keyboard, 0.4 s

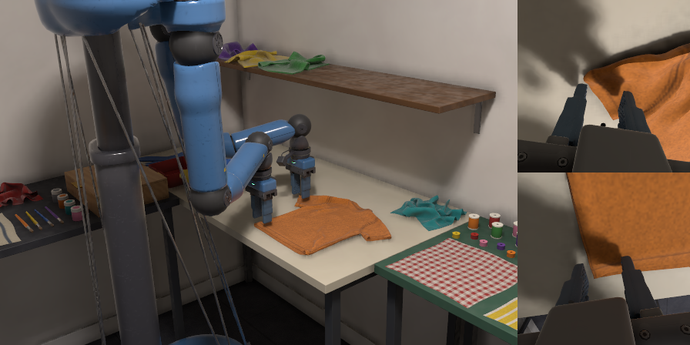R -25 732 1623, 0 100 0, 58 0 -81, 40. L 102 733 1800, 0 100 0, 58 0 -81, 38. Base. Camera 766, -2 34 94, 100 5 0

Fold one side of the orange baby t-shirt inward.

R> d1 f21 w3 L> f20 w4
